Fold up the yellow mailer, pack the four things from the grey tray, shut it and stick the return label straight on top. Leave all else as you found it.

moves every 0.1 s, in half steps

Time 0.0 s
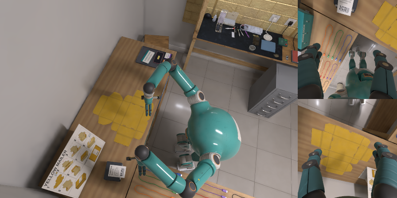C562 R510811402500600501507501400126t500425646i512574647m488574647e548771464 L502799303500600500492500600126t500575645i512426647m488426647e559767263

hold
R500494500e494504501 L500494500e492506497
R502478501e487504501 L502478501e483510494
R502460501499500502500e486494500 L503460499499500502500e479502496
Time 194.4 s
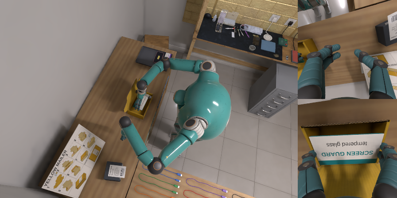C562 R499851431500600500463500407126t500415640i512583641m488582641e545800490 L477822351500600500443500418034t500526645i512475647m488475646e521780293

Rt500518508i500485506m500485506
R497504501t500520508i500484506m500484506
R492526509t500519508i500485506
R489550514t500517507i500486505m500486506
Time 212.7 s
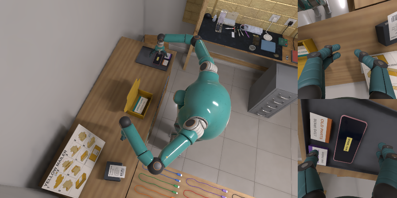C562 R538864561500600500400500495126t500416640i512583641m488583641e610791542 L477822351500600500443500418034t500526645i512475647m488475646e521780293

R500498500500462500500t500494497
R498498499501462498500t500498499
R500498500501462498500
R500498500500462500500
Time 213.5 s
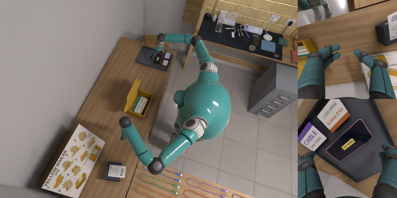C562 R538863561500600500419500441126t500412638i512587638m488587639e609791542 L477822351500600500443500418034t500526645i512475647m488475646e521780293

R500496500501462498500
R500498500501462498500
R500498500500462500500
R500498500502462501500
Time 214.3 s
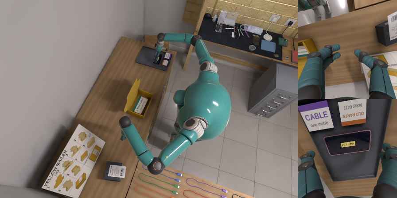C562 R538862561500600500460500408126t500412638i512587638m488587639e609790542 L477822351500600500443500418034t500526645i512475647m488475646e521780293

hold
R500500500500498500500
hold
hold
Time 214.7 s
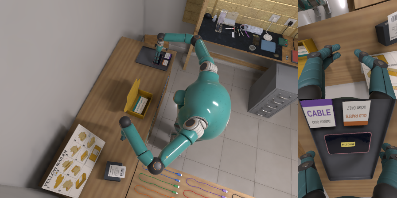C562 R538862561500600500469500405126t500412638i512587638m488587639e609790542 L477822351500600500443500418034t500526645i512475647m488475646e521780293

R497528498500498500500
R493554496
R493556496500498500500
R496538500e492512495
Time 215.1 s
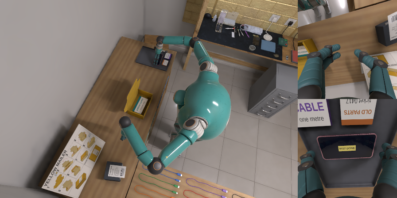C562 R537871560500600500470500405126t500412638i512587638m488587639e607795541 L476822351500600500443500418034t500526645i512475646m488475646e521780293

R500528500
R500518500
R501514498
hold
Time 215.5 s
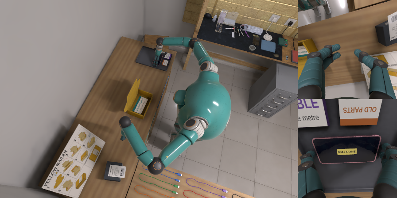C562 R537874560500600500470500405126t500412638i512587638m488587639e607796540 L477822351500600500443500418034t500526645i512475647m488475646e521780293

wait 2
Rt500508505i500492505m500491506
Ri500489507m500489507
R500502500t500508505m500494504
Rt500507504i500495503m500493504
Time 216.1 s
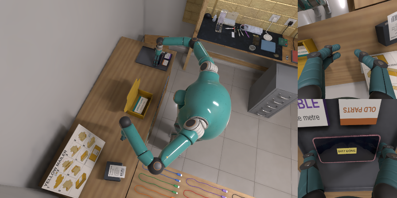C562 R537874560500600500470500405126t500416641i512582642m488582643e607796540 L477822351500600500443500418034t500526645i512475647m488475646e521780293

Ri500494503
Rt500508503i500493503m500492503
Rt500521508i500483507m500481507
Rt500533509i500474508m500472508
hold
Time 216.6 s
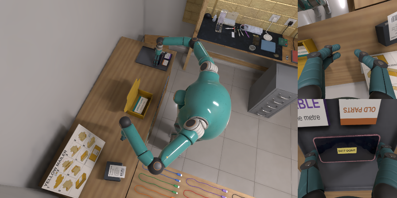C562 R537873560500600500470500405126t500420643i512578644m488578644e607796540 L477822351500600500443500418034t500526645i512475647m488475646e521780293

Rt500529508i500477507m500475507
Rt500527508i500478507m500477507
Rt500526508i500480507m500478507
Rt500523507i500482506m500481506
R502506501t500518506i500486505m500485505
R502502501t500515505i500489504m500487504
R500498500t500513505i500490504m500488504
R500494500t500511504i500491503m500489504
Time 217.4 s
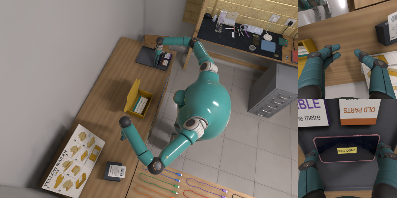C562 R537873560500600500470500405126t500420642i512579644m488578644e607796540 L476822351500600500443500418034t500526645i512475647m488475646e521780293

R499468497t500512505
R500424493t500513506i500490504m500488505
R497398479t500517506i500488504m500486505
R493398458t500518507i500487505m500485506
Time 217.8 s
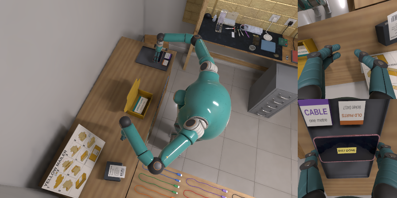C562 R536857557500600500470500405126t500419642i512578644m488578644e609789542 L477822351500600500443500418034t500526645i512475646m488475646e521780293

R486418435498502499500t500517506i500488504m500486505
R483442414i500489504
R481466398t500516506m500487505
R480484393500502500500t500515506i500490504
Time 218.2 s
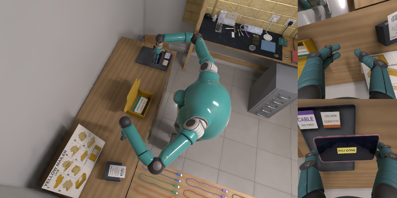C562 R533847541500600500469500405126t500420643i512578644m488578645e608785542 L477822351500600500443500418034t500526645i512475647m488475646e521780293

R478494392498502499500t500514505m500488504
R479500390498502499500t500513505i500491504e458514492
R479500390t500512505i500492503m500489504
R479500390498502499500m500490504
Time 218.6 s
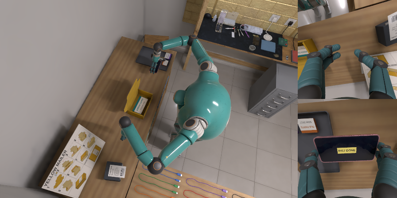C562 R528846515500600501467501405126t500419642i512578644m488578645e600788541 L477822351500600500443500418034t500526645i512475646m488475646e521780293

R476498391
R476502391498502499500t500511505i500493503
R473502391
R470504394497502501500
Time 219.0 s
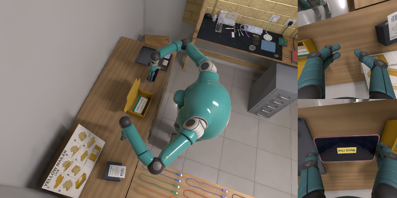C562 R523846495500600501466501406126t500419643i512578644m488578645e586794535 L477822351500600500443500418034t500526645i512475646m488475646e521780293

R465504393t500511504m500491503
R462506394498502499500t500510504i500494502
R460506395
R459508396t500511505i500493503m500490504
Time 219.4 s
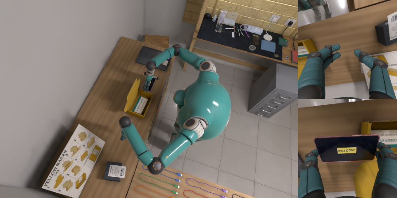C562 R514848469500600500465500406126t500419642i512578644m488578644e568799523 L476822351500600500443500418034t500526645i512475647m488475646e521780293

R458508398499502502500t500514506i500490504m500488505
R456506397t500516506i500489504m500486505
R458506398498502499500m500487505
R458506398t500514505i500491504
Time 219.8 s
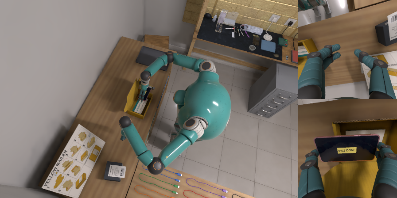C562 R504849448501600500464500407126t500420643i512578644m488578645e554801506 L477822351500600500443500418034t500526645i512475647m488475646e521780293

R462508406t500513504i500492503m500488504
R467506421t500512504m500489504
R478504448
R490500475
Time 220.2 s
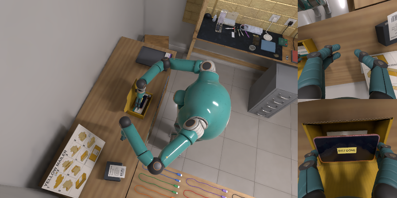C562 R498851433500600500464500407126t500419642i512578644m488578644e545801491 L476822351500600500443500418034t500526645i512475647m488475646e521780293

Rt500514506i500491504m500488505
Rt500515506i500490504m500487505
hold
Rt500514505i500491503m500488504
R499504502500502500500t500512505i500492503m500489504
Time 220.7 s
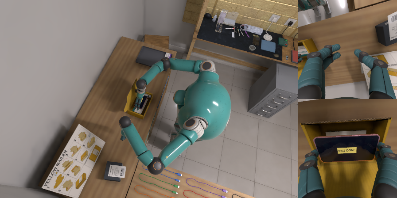C562 R498850433500600500464500407126t500420642i512578644m488578645e545801491 L477822351500600500443500418034t500526645i512475647m488475646e521780293

R498528503t500511505i500493503m500490504
R498554503m500489504
R498568503t500512505
R500568500m500490504
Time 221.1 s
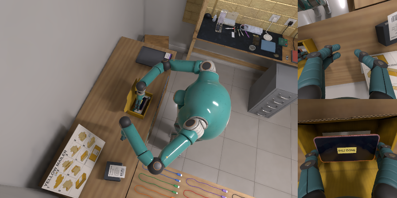C562 R497860433500600500463500407126t500419643i512578644m488578645e546806490 L477822351500600500443500418034t500526645i512475647m488475646e521780293

R500558500t500510504i500494502
R500544500m500491503
R500530500i500495502
R500520500i500494503
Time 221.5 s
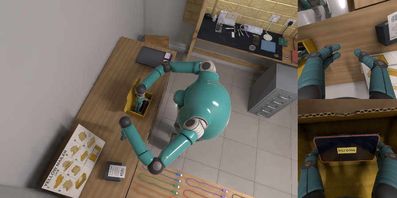C562 R498870433500600500463500407126t500419643i512579644m488578644e548811489 L477822351500600500443500418034t500526645i512475646m488475646e521780293

R500508500t500513505i500492503m500488504
R500504500t500515506i500490504m500487505
Rt500516506m500487505
Rt500517506m500486505
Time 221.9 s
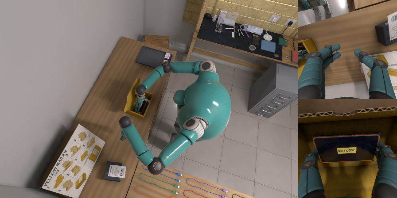C562 R497871433500600500463500407126t500419642i512578644m488578644e548811488 L477822351500600500443500418034t500526645i512475647m488475646e521780293

hold
Rt500516506
R500500500500500500500
hold
hold
hold
R500500500
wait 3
Rt500515506i500491503m500487505
Rt500507503i500496502m500494503
R500502500t500499500i500501500m500501500
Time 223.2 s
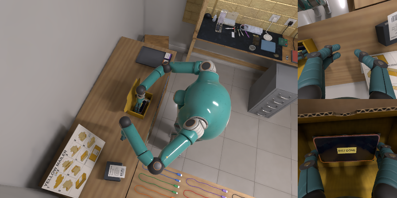C562 R498871433500600501463501407126t500419642i512579644m488579644e548811488 L477822351500600500443500418034t500526645i512475647m488475646e521780293

R499504502t500498499i500502499m500501499
Rt500497498i500502498m500502498
Rt500497497i500503497m500503497
Rt500495496i500506496m500506496
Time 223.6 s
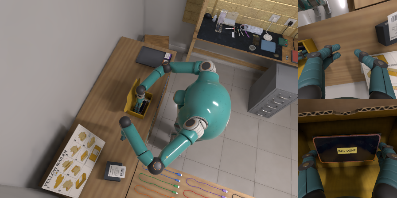C562 R497872433500600501463501407126t500415640i512582642m488581642e548811488 L477822351500600500443500418034t500526645i512475647m488475646e521780293

Rt500497498i500505497
Rm500503498
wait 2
Rt500501500
R501498498
hold
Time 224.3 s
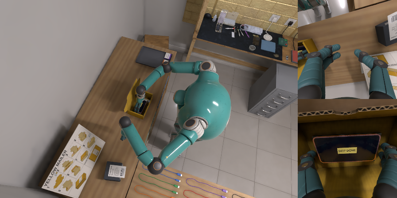C562 R497872433500600500463501407126t500414638i512586640m488585639e548811488 L477822351500600500443500418034t500526645i512475646m488475646e521780293

hold
hold
hold
R502484501
R502460501
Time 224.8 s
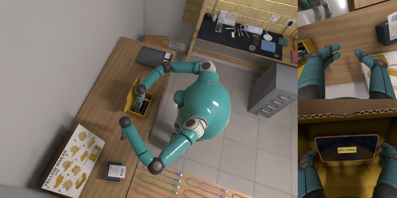C562 R498869433500600500463501407126t500414638i512586640m488585639e548811489 L477822351500600500443500418034t500526645i512475647m488475646e521780293

R502430501
R504406498
R504408498
R504430498
